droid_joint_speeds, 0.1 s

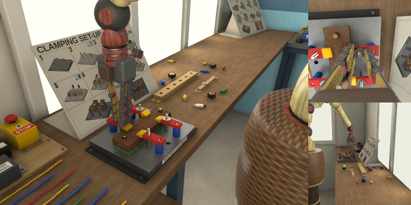R joints -30 11 37 97 0 34 -67, 474 255 87, 0 1 -100, 99 10 1, 22. Torso joints 263. Base. Camera 7 630 460, 59 -65 -49, -75 -67 -1

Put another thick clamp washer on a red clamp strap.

[-0.01, 0.01, 0.00, -0.01, 0.00, 0.01, 0.01, 0.74, 0.000, 0.000, 0.000, 0.00]
